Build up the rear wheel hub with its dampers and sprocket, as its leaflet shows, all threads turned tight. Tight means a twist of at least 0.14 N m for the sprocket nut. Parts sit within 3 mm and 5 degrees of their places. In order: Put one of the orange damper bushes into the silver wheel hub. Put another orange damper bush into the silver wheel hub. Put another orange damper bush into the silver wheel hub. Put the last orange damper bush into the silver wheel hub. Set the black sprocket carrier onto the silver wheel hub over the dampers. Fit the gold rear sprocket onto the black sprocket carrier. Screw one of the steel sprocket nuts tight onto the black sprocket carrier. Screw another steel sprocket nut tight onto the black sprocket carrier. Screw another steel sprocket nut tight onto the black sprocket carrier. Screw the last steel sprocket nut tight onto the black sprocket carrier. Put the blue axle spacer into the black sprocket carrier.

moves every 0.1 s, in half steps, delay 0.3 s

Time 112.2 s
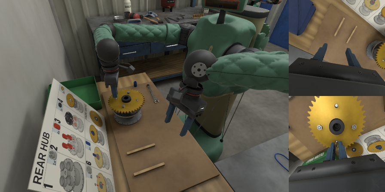C539 R461621402500600500507500400012e437588524 L519610344476595481440500580060e655551322

R501498504
hold
hold
R501504504
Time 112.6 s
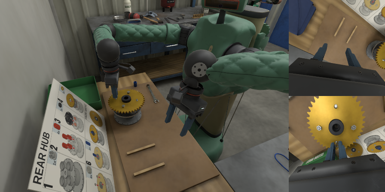C539 R461621401500600500507500400012e437588524 L520610344475595482439500580060e655551322

R501510504
R501514504
R500514502
hold
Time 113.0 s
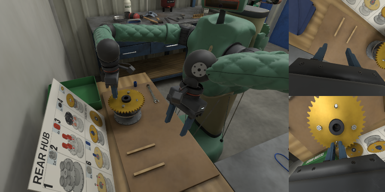C539 R461622402500600500507500400012e436589524 L520610344475595481439500580060e655551322

R500502502
hold
hold
R501500504500546500500
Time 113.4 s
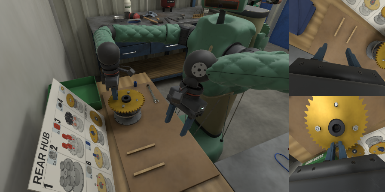C539 R461624402500600500507500400012e436590524 L520610344475595481440500580060e655551322

R501500504500592500500
R501500504500616500500
R501500504500614500500
R501500504500616500500e503486493
R501500504500616500500
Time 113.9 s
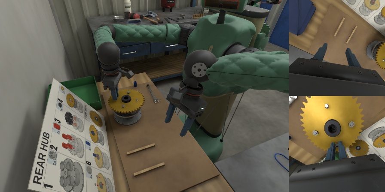C539 R461624402500600500466500406012e436589525 L520610344475595482439500580060e655551322

R501500504500618500500
R501500504500618500500
R501500504500618500500
R501500504500618500500
